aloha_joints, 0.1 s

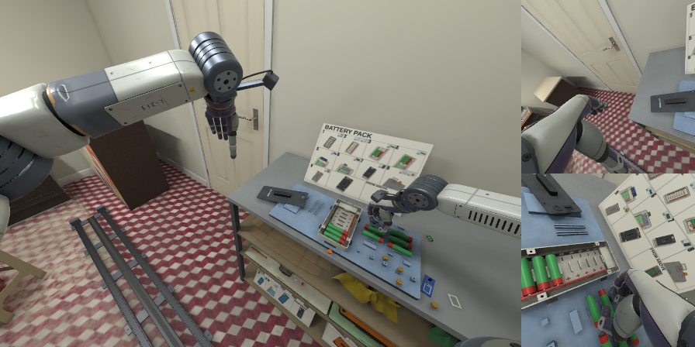R joints 44 97 -59 112 73 -53 38, 423 -498 54, -21 5 -98, 94 -25 -21, 9, tips 17 30 106, 18 65 108, 7 44 74, -10 40 66, -21 39 60. L joints 111 11 -83 82 -106 91 -110, 589 -40 341, 0 0 -100, -100 0 0, 96, tips 15 12 123, 21 -106 124, 4 -106 125, -13 -107 122, -28 -104 102. Torso joints 681. Base. Camera 135 -20 559, 79 -18 -58, -23 -97 0
[1.946, 0.189, -1.456, 1.427, -1.843, 1.594, -1.922, 1.00, 0.015, 0.012, 0.123, 0.021, -0.106, 0.124, 0.004, -0.106, 0.125, -0.013, -0.107, 0.122, -0.028, -0.104, 0.102, 0.761, 1.693, -1.035, 1.949, 1.282, -0.929, 0.666, 0.09, 0.017, 0.030, 0.106, 0.018, 0.065, 0.108, 0.007, 0.044, 0.074, -0.010, 0.040, 0.066, -0.021, 0.039, 0.060, 0.681, 0.000, 0.000, 0.000]

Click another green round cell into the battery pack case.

[1.946, 0.189, -1.456, 1.427, -1.843, 1.594, -1.922, 1.00, 0.015, 0.012, 0.123, 0.021, -0.106, 0.124, 0.004, -0.106, 0.125, -0.013, -0.107, 0.122, -0.028, -0.104, 0.102, 0.759, 1.671, -1.013, 1.932, 1.227, -1.079, 0.978, 0.10, 0.017, 0.030, 0.106, 0.018, 0.065, 0.108, 0.007, 0.044, 0.074, -0.010, 0.040, 0.066, -0.021, 0.039, 0.060, 0.681, 0.000, 0.000, 0.000]
